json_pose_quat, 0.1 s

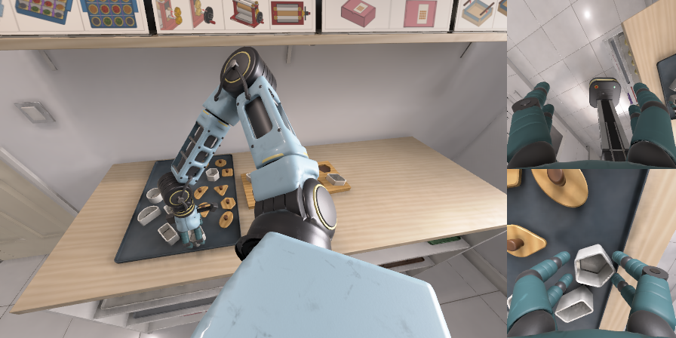R 358 -275 39, 0 0 -100, -61 79 1, 57, tips 19 -37 131, 19 36 131, -19 37 131, -19 -37 131. L 545 190 312, 0 0 -100, 0 -100 0, 112, tips 19 66 131, 19 -66 131, -19 -66 131, -19 66 131. Base. Head -70 42. Camera 83 -80 578, 25 -70 -67, -94 -34 0
{"right": {"position": [0.358, -0.275, 0.039], "rotation": [0.001, 0.324, -0.946, -0.002], "gripper": 0.057, "thumb": [0.019, -0.037, 0.131], "index": [0.019, 0.036, 0.131], "middle": [-0.019, 0.037, 0.131], "ring": [-0.019, -0.037, 0.131]}, "left": {"position": [0.545, 0.190, 0.312], "rotation": [0.000, -1.000, 0.000, 0.001], "gripper": 0.112, "thumb": [0.019, 0.066, 0.131], "index": [0.019, -0.066, 0.131], "middle": [-0.019, -0.066, 0.131], "ring": [-0.019, 0.066, 0.131]}, "base": [0.000, 0.000, 0.000], "head": [-1.226, 0.733]}

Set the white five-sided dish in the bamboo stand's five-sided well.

{"right": {"position": [0.359, -0.274, 0.038], "rotation": [-0.001, 0.324, -0.946, -0.002], "index": [0.019, 0.037, 0.131]}, "left": {"position": [0.545, 0.191, 0.312], "rotation": [0.001, -1.000, 0.000, 0.001]}, "head": [-1.225, 0.733]}
